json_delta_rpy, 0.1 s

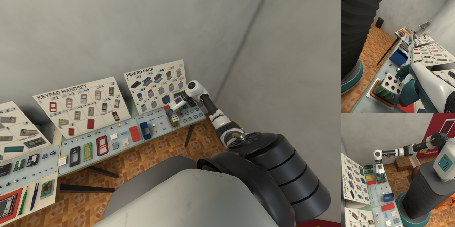R 418 -261 887, 2 15 -99, 8 99 15, 39, tips 15 20 125, 24 73 125, 6 73 125, -10 43 56, -22 42 51. Base. Head -29 54. Camera 58 -40 1506, 50 -28 -82, -48 -88 0

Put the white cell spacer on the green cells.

{"arm": {"position": {"x": -0.2, "y": 1.0, "z": -0.3}, "rotation": {"roll": -0.9, "pitch": 0.3, "yaw": 0.0}, "grip": 0.25}}
